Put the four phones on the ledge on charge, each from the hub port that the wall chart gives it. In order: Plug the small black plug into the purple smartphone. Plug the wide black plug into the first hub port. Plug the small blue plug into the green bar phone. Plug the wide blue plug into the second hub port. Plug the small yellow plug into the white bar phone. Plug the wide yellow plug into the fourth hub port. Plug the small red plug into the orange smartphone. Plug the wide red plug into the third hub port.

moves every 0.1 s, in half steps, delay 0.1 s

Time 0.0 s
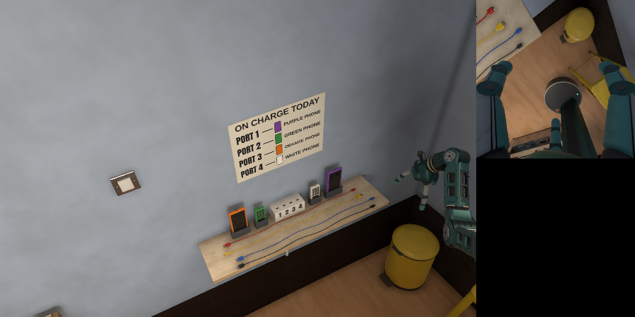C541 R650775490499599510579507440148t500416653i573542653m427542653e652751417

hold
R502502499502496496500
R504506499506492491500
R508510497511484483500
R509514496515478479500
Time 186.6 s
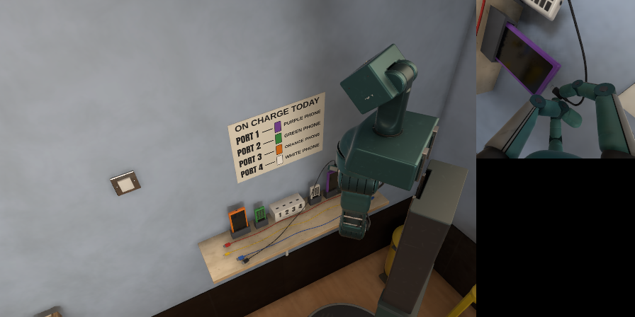C541 R578779538464546581476411539023t500529606i514508638m488507637e572760440

hold
R500502500
hold
hold
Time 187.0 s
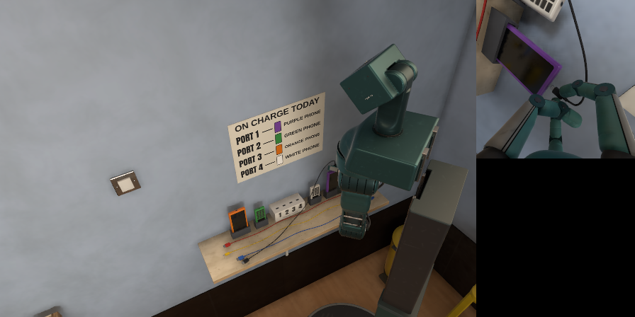C541 R578780538464546581476411540023t500529606i514508638m488507637e572760440

hold
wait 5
R498502501
hold
hold
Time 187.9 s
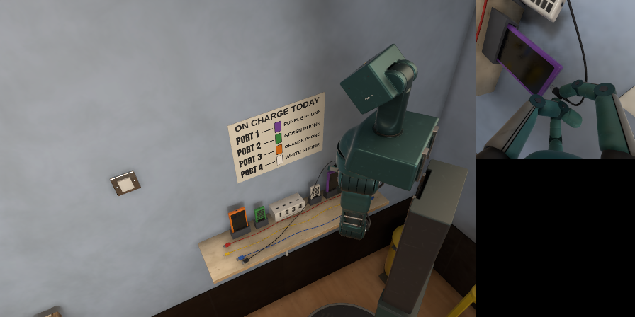C541 R578780538464546581476411540023t500529606i514508638m488507637e572760440

R500502500
hold
R500502500
hold
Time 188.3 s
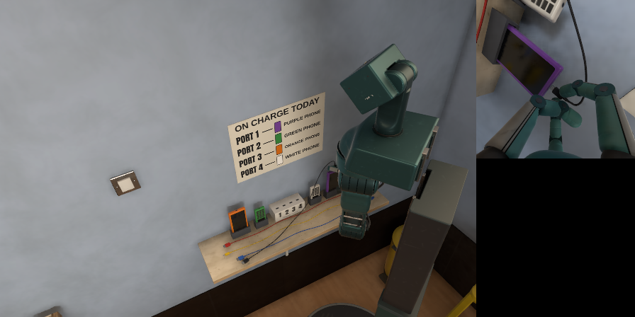C541 R578780538464546581476411540023t500529607i514508638m488507637e572760440

R500502500
hold
R500502500
R500504500
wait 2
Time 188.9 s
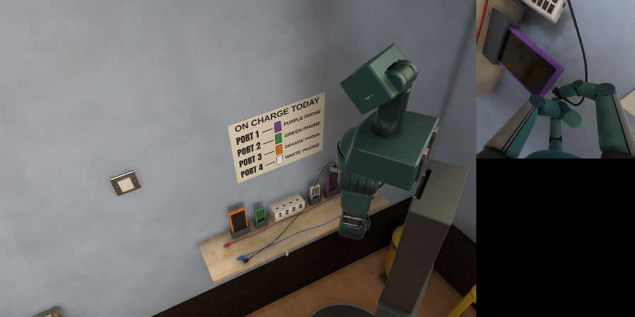C541 R578781538464546581476411540023t500529606i514508638m488507637e572760440

hold
hold
hold
hold
R498504501
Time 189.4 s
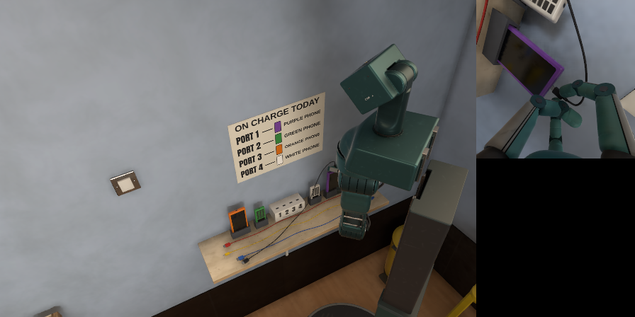C541 R578781538464546581476411540023t500529607i514508638m488507637e572760440

hold
hold
R500504500
hold
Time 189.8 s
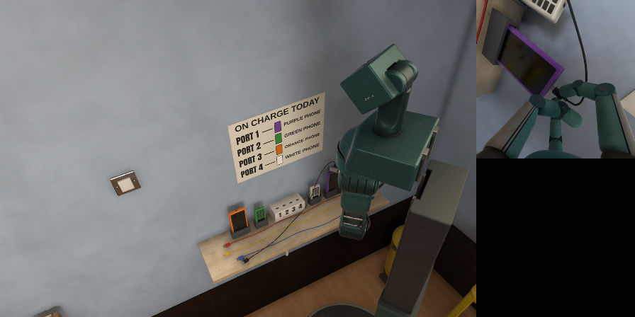C541 R578781538464546581476411539023t500529606i514508638m488507637e572760440

hold
hold
R500506500
R500508500
hold
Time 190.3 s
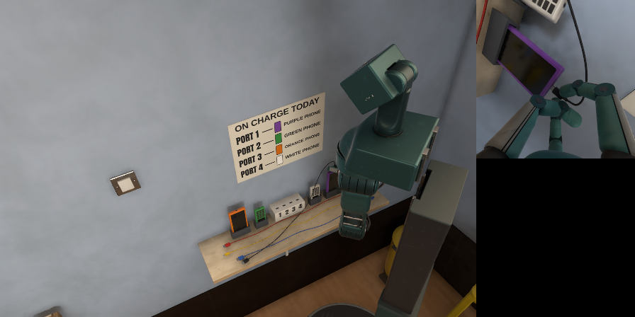C541 R578781538464546581476411539023t500529607i514508638m488507637e572760440

hold
hold
hold
hold
Rt500476527i493496496m506497497
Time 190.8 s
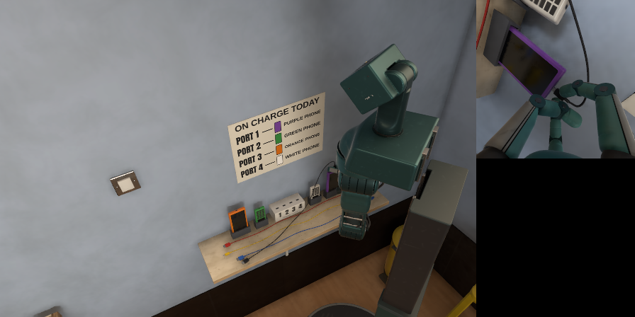C541 R578782538464546581476411540023t500529606i514508638m488507637e572761440

Rt500475528i487492490m512493491
Rt500485517i480488482m519489483
Rt500501497i478487480m521488481
Rt500504495
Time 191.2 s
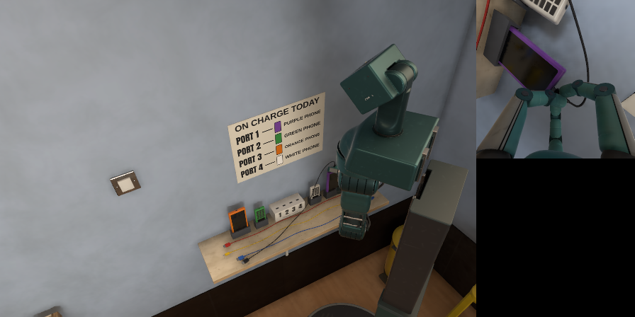C541 R578782538464546581476411540010t500510629i514508638m488507637e572760440

hold
Ri477487478m522487479
Rt500501500i476486477m523487478
R498502501i475486476
R498504501
